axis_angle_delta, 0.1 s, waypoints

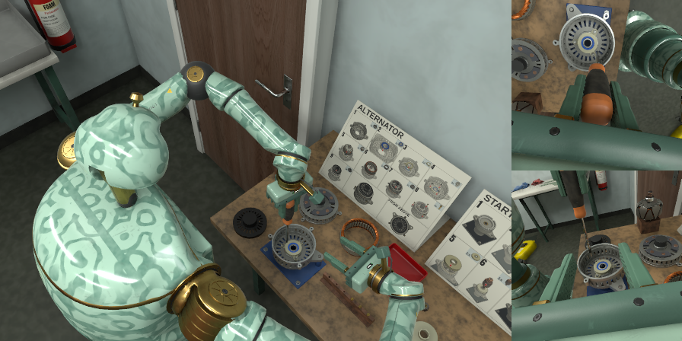R 415 -231 231, -4 97 -25, 100 4 1, 54. L 383 -77 275, -5 -3 -100, -99 15 4, 29. Base. Camera -71 -521 1283, 38 47 -80, 76 -65 -3

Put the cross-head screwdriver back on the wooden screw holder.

right position: 0.1 0.9 0.0; rotation: 0.98 0.20 0.00 0.8; gripper: 5.5
left position: 0.9 -2.7 -0.2; rotation: -0.36 0.43 0.83 23.1; gripper: 0.0
base: 0.0 0.1 0.0
